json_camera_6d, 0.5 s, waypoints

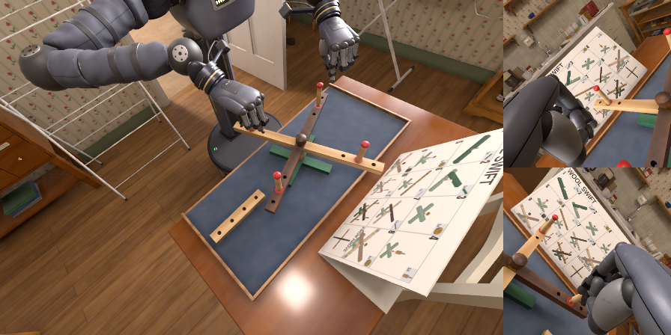R 18 -97 546, 35 69 64, 80 14 -59, 0, tips 21 44 80, 17 47 124, 6 43 75, -10 40 66, -22 38 60. L 219 -241 600, 21 79 57, -19 -54 82, 0, tips 21 -44 80, 18 -45 123, 6 -44 75, -10 -40 67, -22 -39 60. Base. Camera 659, -14 -51 -85
{"right": {"position": [0.018, -0.097, 0.546], "rotation": [0.490, -0.714, 0.499, 0.798, 0.138, -0.586], "gripper": 0.000, "thumb": [0.021, 0.044, 0.080], "index": [0.017, 0.047, 0.124], "middle": [0.006, 0.043, 0.075], "ring": [-0.010, 0.040, 0.066], "little": [-0.022, 0.038, 0.060]}, "left": {"position": [0.219, -0.241, 0.600], "rotation": [-0.960, 0.277, -0.036, -0.188, -0.545, 0.817], "gripper": 0.000, "thumb": [0.021, -0.044, 0.080], "index": [0.018, -0.045, 0.123], "middle": [0.006, -0.044, 0.075], "ring": [-0.010, -0.040, 0.067], "little": [-0.022, -0.039, 0.060]}, "base": [0.000, 0.000, 0.000]}

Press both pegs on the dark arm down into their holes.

{"right": {"position": [0.047, -0.019, 0.501], "rotation": [0.805, -0.579, 0.130, 0.446, 0.446, -0.776], "gripper": 0.000, "thumb": [0.022, 0.044, 0.080], "index": [0.017, 0.048, 0.125], "middle": [0.006, 0.044, 0.075], "ring": [-0.010, 0.040, 0.067], "little": [-0.022, 0.038, 0.060]}, "left": {"position": [0.206, -0.273, 0.633], "rotation": [-0.971, 0.220, -0.089, -0.199, -0.550, 0.811], "gripper": 0.000, "thumb": [0.021, -0.044, 0.080], "index": [0.018, -0.046, 0.124], "middle": [0.006, -0.043, 0.075], "ring": [-0.010, -0.040, 0.066], "little": [-0.022, -0.038, 0.061]}, "base": [0.000, 0.000, 0.000]}
